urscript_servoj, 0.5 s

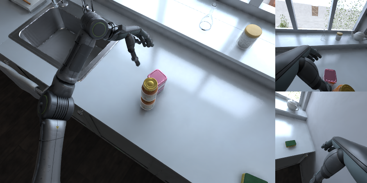R joints 115 7 42 12 -116 26, 727 30 393, 0 0 -100, 100 0 0, 114, tips 18 -13 147, 25 124 148, 5 125 149, -15 125 145, -33 123 122. L joints 45 96 50 86 -84 34, 543 849 263, 43 -43 -79, -63 -77 7, 102, tips 18 4 148, 25 -115 149, 5 -116 149, -15 -117 145, -33 -115 126. Torso joints 529. Camera 398 343 923, 11 45 -89, 98 -20 2
servoj([2.0110, 0.1189, 0.7331, 0.2174, -2.0266, 0.4621]) # right
rq_move(0) # right
set_thumb([0.018, -0.013, 0.147]) # right
set_index([0.025, 0.124, 0.148]) # right
set_middle([0.005, 0.125, 0.149]) # right
set_ring([-0.015, 0.125, 0.145]) # right
set_little([-0.033, 0.123, 0.122]) # right
servoj([0.7926, 1.6753, 0.8663, 1.5003, -1.4731, 0.5893]) # left
rq_move(27) # left
set_thumb([0.018, 0.004, 0.148]) # left
set_index([0.025, -0.115, 0.149]) # left
set_middle([0.005, -0.116, 0.149]) # left
set_ring([-0.015, -0.117, 0.145]) # left
set_little([-0.033, -0.115, 0.126]) # left
set_torso([0.529])

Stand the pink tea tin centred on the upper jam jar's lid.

servoj([2.0103, 0.1196, 0.7361, 0.2177, -2.0292, 0.4619]) # right
servoj([0.6726, 1.5675, 0.7447, 1.6459, -1.3182, 0.2853]) # left
set_thumb([0.018, 0.005, 0.148]) # left
set_index([0.025, -0.116, 0.149]) # left
set_little([-0.034, -0.117, 0.126]) # left
